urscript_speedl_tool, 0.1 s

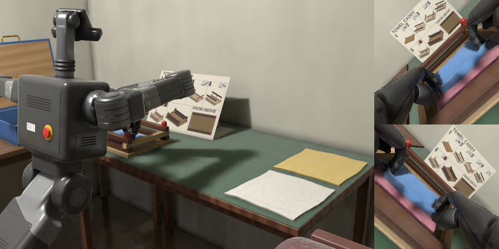R -257 526 1611, 6 100 8, 55 -10 83, 1, tips 19 44 122, 25 61 126, 7 60 125, -10 43 56, -22 42 51. L -393 525 1741, 8 99 6, -80 10 -59, 0, tips 16 -44 121, 24 -60 125, 5 -57 125, -10 -43 56, -22 -42 51. Base. Camera 1349, -1 29 96, 100 3 0

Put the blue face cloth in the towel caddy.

speedl(in_tool([0.000, 0.000, 0.000, 0.00, 0.00, 0.00]), a=5) # right
rq_move(255) # right
set_thumb([0.000, 0.000, 0.000]) # right
set_index([0.000, 0.000, 0.000]) # right
set_middle([0.000, 0.000, 0.000]) # right
set_ring([0.000, 0.000, 0.000]) # right
set_little([0.000, 0.000, 0.000]) # right
speedl(in_tool([0.000, 0.000, 0.000, 0.00, 0.00, 0.00]), a=5) # left
rq_move(255) # left
set_thumb([0.000, 0.000, 0.000]) # left
set_index([0.000, 0.000, 0.000]) # left
set_middle([0.000, 0.000, 0.000]) # left
set_ring([0.000, 0.000, 0.000]) # left
set_little([0.000, 0.000, 0.000]) # left
set_base([0.000, 0.000, 0.00])
